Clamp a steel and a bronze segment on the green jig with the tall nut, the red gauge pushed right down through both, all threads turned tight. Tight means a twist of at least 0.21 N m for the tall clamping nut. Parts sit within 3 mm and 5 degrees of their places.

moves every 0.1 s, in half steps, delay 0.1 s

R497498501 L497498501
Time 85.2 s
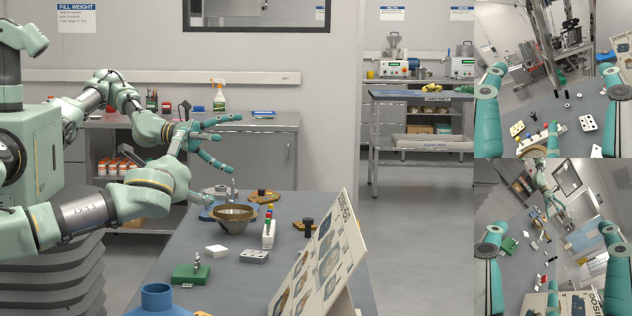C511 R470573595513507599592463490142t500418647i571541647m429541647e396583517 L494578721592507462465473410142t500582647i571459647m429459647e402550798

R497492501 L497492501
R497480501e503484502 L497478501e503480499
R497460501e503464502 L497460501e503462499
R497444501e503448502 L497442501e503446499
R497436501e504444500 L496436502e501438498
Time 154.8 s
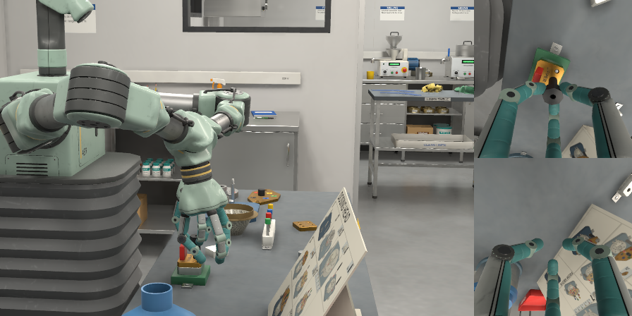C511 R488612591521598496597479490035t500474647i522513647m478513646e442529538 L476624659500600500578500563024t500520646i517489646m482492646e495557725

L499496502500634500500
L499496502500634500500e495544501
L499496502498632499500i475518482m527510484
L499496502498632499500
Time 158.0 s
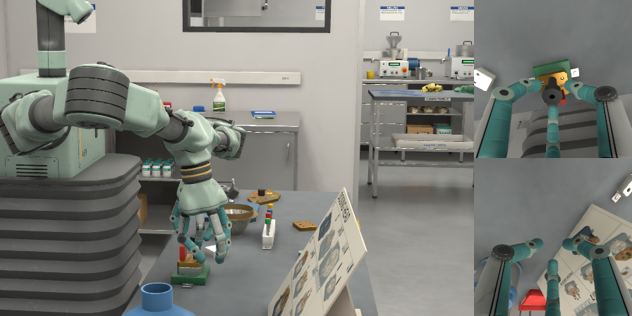C511 R488612591521598496597479490035t500474647i522513647m478513646e442529538 L476624658500600500529500404041t500528646i524486646m475485646e492578725

L498496503500370500500
L499498502500372500500e508464502
L499496502500370500500
L497498501500370500500
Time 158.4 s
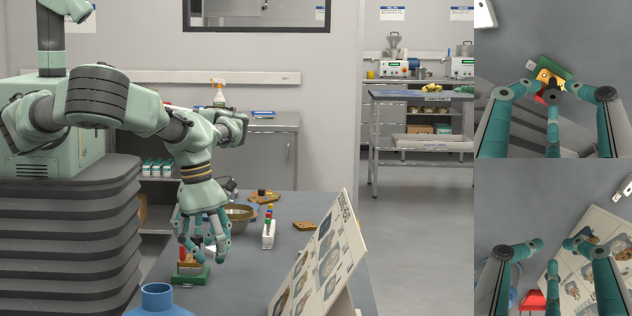C511 R488612591521598496597479490035t500474647i522513647m478513646e442529538 L476624659500600500589500455041t500528646i524486646m475485646e494569726

L497496501500370500500e505462499
L496498502500372500500
L498498503500370500500
L498498503500370500500
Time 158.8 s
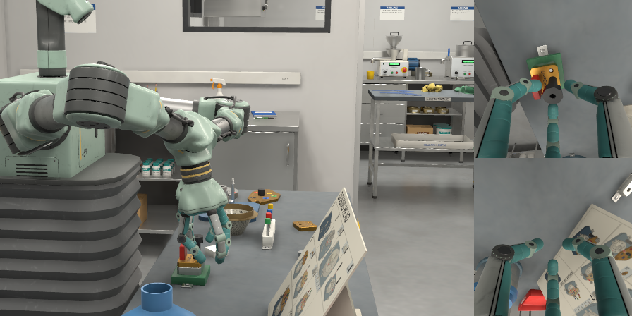C511 R488612591521598496597479490035t500474647i522513647m478513646e442529538 L476624658500600500594500534041t500528646i524486646m475485646e495562726

L499496502500370500500e503460495
L497496501500370500500
L499498502500370500500e502470497
L499496502500370500500
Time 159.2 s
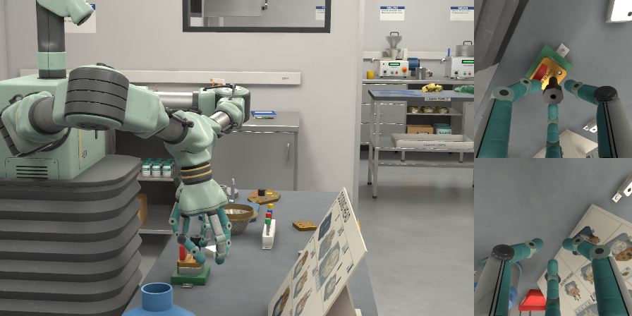C511 R488612591520598496597479490035t500474647i522513647m478513646e442530538 L476625658500600500540500592041t500528646i524486646m475485646e495554725

L498496503500370500500
L498498503500370500500
L498498503500370500500e498466492
L497498501500370500500
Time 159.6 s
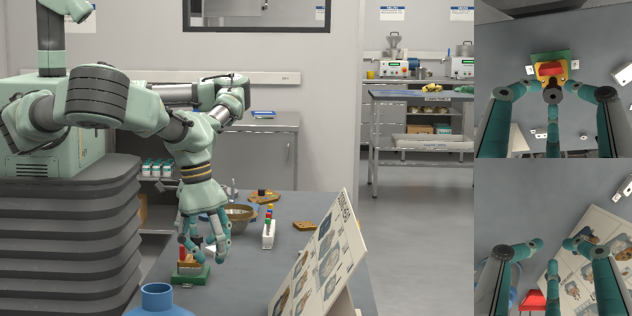C511 R488612591521598496597479490035t500474647i522513647m478513646e442529538 L476624659500600500461500592041t500528646i524486646m475485646e495546723

L497498501500378500500t500496500i497502500m503501500
L499496502500410500500i496503500m503502500
L498496503498448499500t500496500m503502500
L498498503t500496500i496502500m503502500
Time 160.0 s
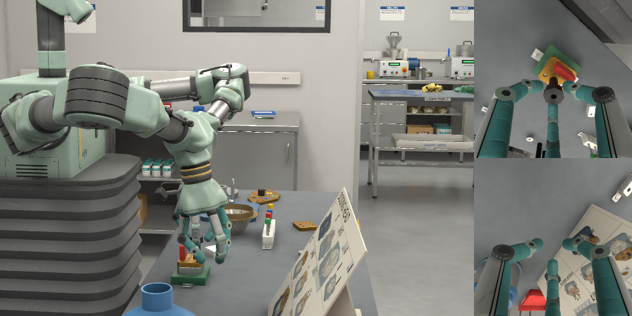C511 R488612591521598496597479490035t500474647i522513647m478513646e442529538 L476624658500600500412500547035t500525646i522487646m477487646e495540721

L496498502500498500500t500496500i496502500m503502500
L499498502500510500500t500501500i496502500m503502500
L499498502500522500500t500501500i496503500m503502500e501516505
L499498502500556500500i501500500m503502501
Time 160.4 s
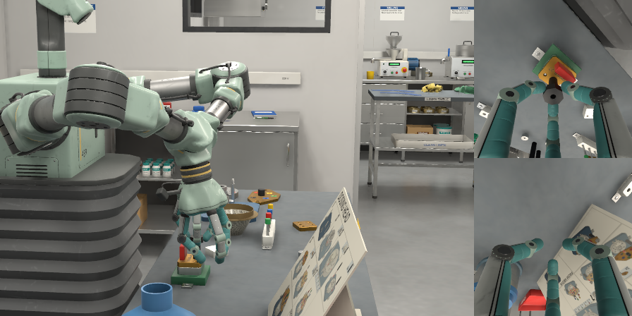C511 R488612591521598496597479490035t500474647i522513647m478513646e442529538 L476624658500600500411500546029t500524647i518489647m480489646e495539721

L496498502500594500500t500499500i498501499m501500500
L496498502500622500500t500491496i488507494m510505495
L496498502500630500500t500483492i479513487m520511488e504548516
L498498503500632500500t500479489i474517482m525514484
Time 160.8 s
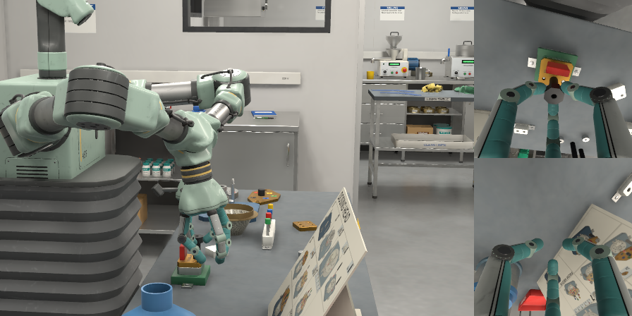C511 R488612591521598496597479490035t500474647i522513647m478513646e442530538 L476624658500600500450500587025t500522646i516489646m482490646e495543722

L498498503500632500500t500480490i475517483
L500496504500634500500t500481491i476517484m523513486
L500496504498632499500
L501496503498632499500e498544511
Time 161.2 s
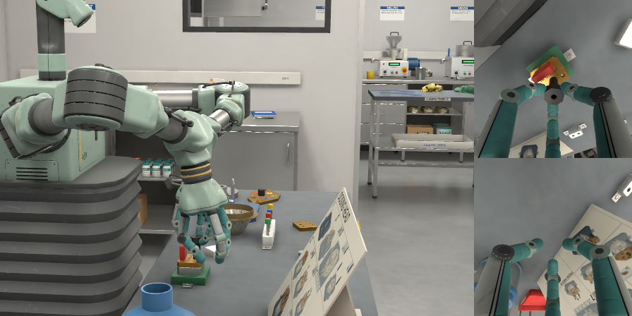C511 R488612591521598496597479489035t500474647i522513647m478513646e441530538 L476624658500600500530500595024t500521645i515489646m483490645e495552724

L501496503498632499500
L501496503501632498500e496548502
L499498502501632498500
L499496502500632500500
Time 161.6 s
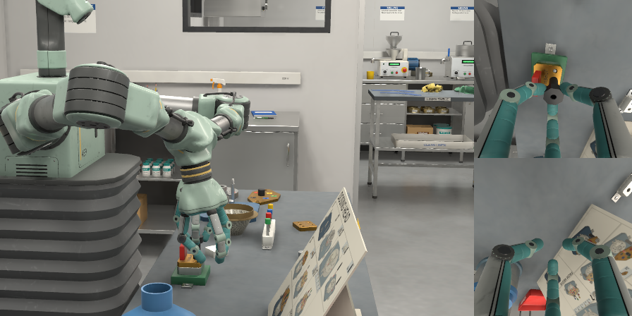C511 R488612591521598496597479490035t500474647i522513647m478513646e442529538 L476624659500600500590500543024t500521645i516488646m483490645e495559726

L500496500498632499500
L500496500498632499500i476518483m522514486e492550505
L500496500498632499500
L500498500500632500500
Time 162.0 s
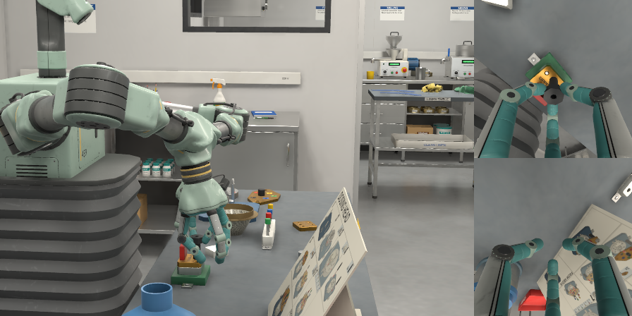C511 R488612591521598496597479490035t500474647i522513647m478513646e442529538 L476625659500600500593500463024t500521645i515488646m483490645e494567726

L500498500500632500500
L498496499498634499500e489546496
L498496499498630499500
L498498499498618499500e487548495
